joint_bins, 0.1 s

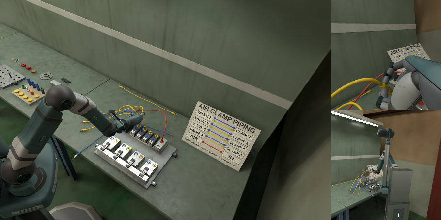R joints -26 37 120 -51 56, 608 307 231, 39 74 -54, 92 -29 27, 1, tips 18 35 107, 23 56 108, 6 46 61. Torso joints 700. Base. Camera 421 -563 1156, 27 66 -70, 95 -30 9

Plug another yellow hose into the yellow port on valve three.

131 134 113 150 127 1 129 130 126 129 126 126 128 128 128 128 128 128 128
